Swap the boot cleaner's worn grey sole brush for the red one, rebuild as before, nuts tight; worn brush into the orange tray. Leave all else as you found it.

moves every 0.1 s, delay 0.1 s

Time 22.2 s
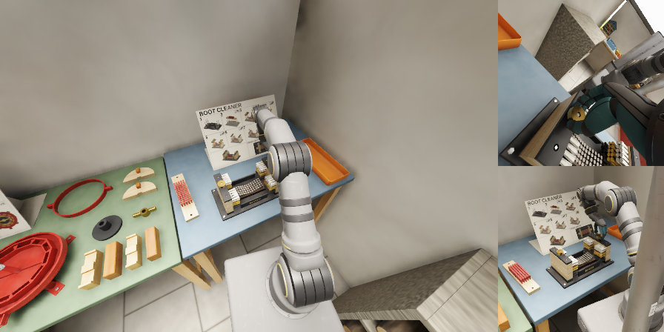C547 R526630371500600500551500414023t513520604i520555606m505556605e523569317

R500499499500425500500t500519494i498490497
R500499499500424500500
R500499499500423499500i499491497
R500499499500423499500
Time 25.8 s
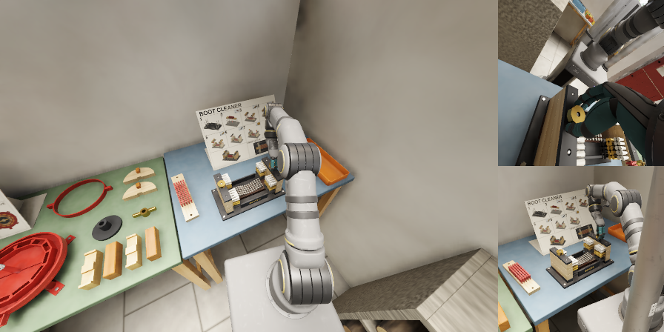C547 R526629371500600500497500400036t512514604i520562606m506563606e530572320

hold
R500499500500514500500
R500499500500535500500
R501499500500556500500
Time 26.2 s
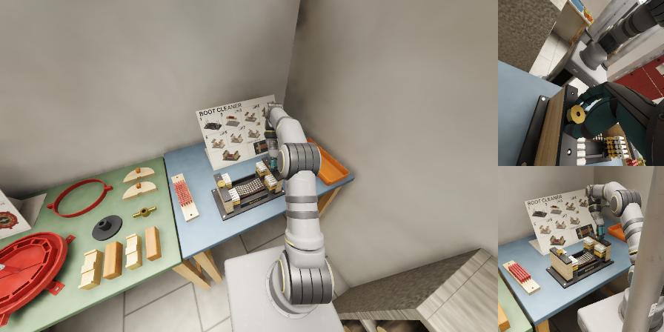C547 R526629371500600500491500400039t512513604i520565606m506565605e530572320

R501499500500568501500
R501499501500574501500
R501499501499576501500
R501499501499576501500
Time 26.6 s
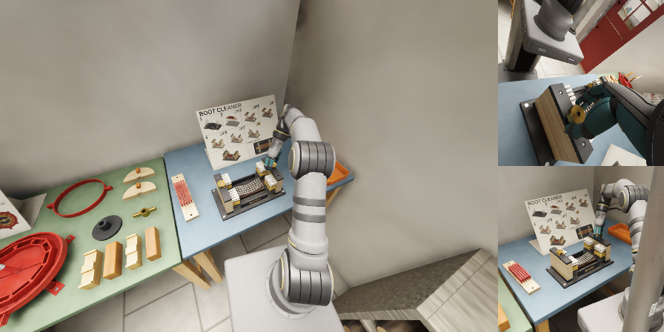C547 R526630371501600501430501428039t512513604i520565606m506565605e535568316

R501498501499577501500
R501498500500577501500
R501499500500577501500
R502499499500576501500
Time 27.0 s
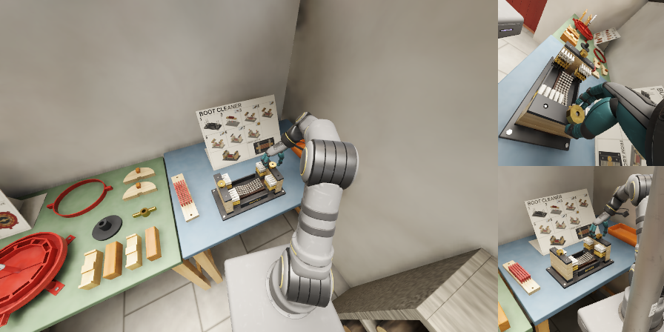C547 R525629371501600500400501501039t512513604i520565606m506565605e537557304

R502500499500576501500
R502500499500573500500
R501500499500570500500
R501500499500564500500
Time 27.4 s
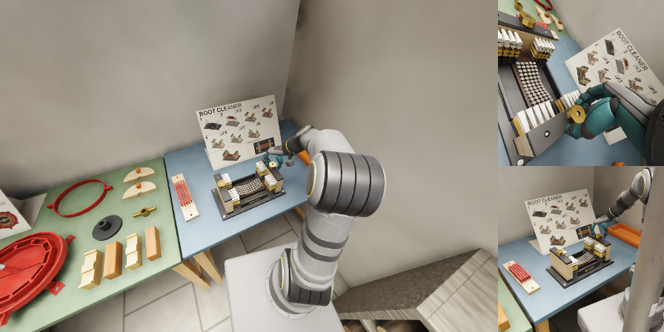C547 R526630371500600499431501572039t512513604i520565606m506565605e534549287

R501499500501556500500
R500498501501547500500
R499498502502542500500
R498498502501540500500
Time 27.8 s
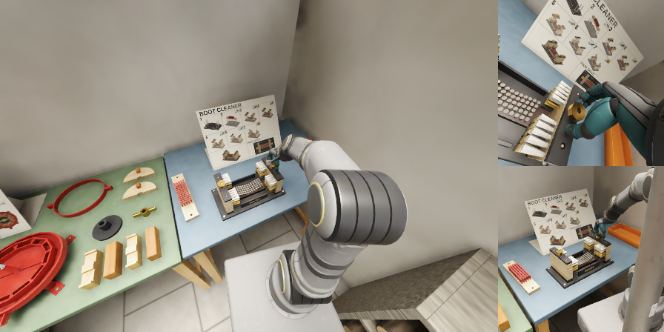C547 R526630370500600498478502598039t512513604i520565606m506565605e532547277

R498499502501541500500
R500499502501543500500
R501499503501545499500
R502499503501553499500
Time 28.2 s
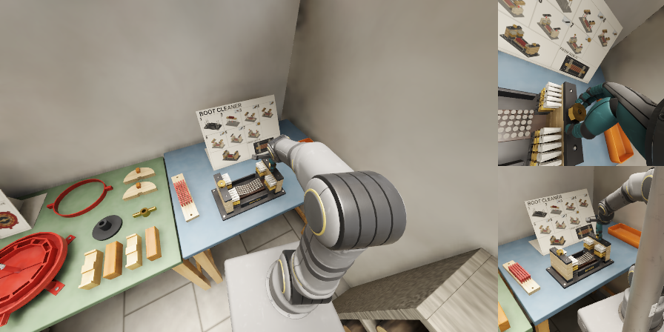C547 R525630370499600498520502598039t512513604i520565606m506565605e531547275

R501498503501563498500
R501498502501571498500
R501498501501574498500
R501499500501576498500
